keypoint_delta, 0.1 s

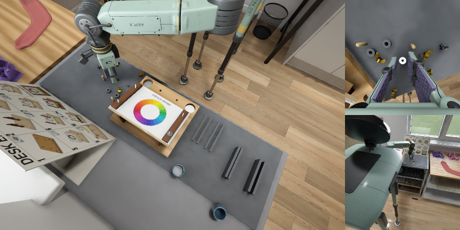R -224 553 395, -7 100 -5, -49 1 87, 23. Base. Camera 1375, 4 92 38, 100 -5 0

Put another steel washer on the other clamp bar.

R487506492517501514522500516 B500500500
